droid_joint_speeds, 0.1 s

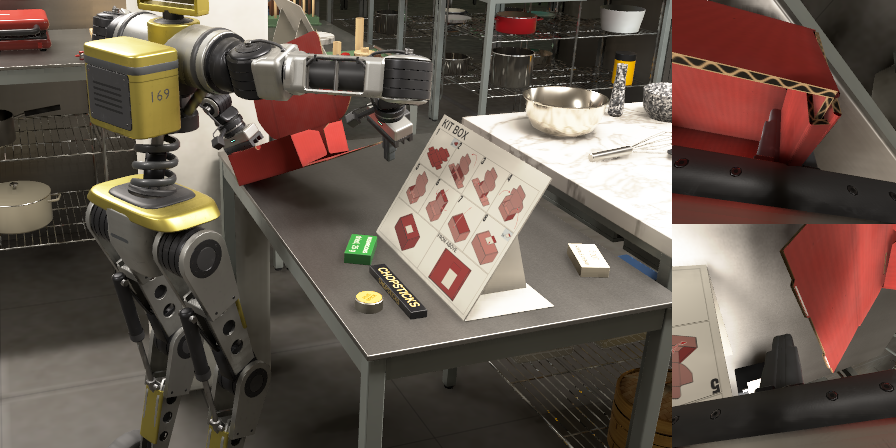R joints 105 74 -119 123 -103 51 -112, 422 -261 963, 36 23 -90, 22 92 33, 0. L joints 80 53 -122 111 -133 27 -93, 418 153 822, 34 -41 -84, 1 90 -43, 9. Torso joints 453. Base. Camera -1051 -1400 1583, 69 61 -39, 67 -74 2

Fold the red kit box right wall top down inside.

[0.27, -0.40, 0.18, 0.18, 0.12, 0.42, 0.51, 1.00, 0.00, 0.01, 0.00, 0.01, -0.01, 0.00, 0.00, 0.96, 0.000, 0.000, 0.000, 0.00]
